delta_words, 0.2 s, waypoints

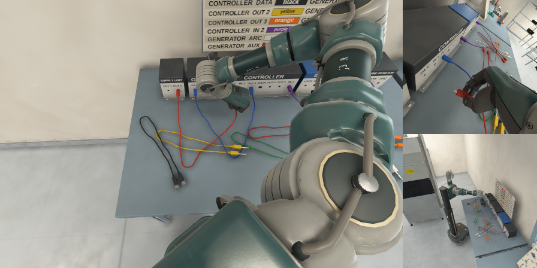R 130 568 445, 4 99 12, 100 -5 4, 7, tips 14 34 124, 24 56 126, 5 55 125, -10 42 56, -22 42 51. Base. Head -37 60. Camera 1442, 0 87 49, 100 0 0

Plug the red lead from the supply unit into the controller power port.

R right 1 down 8 away 2 tipaway 0 close 7t502518495i498491497m500492496r500500500l500500500 B500500500 E500500
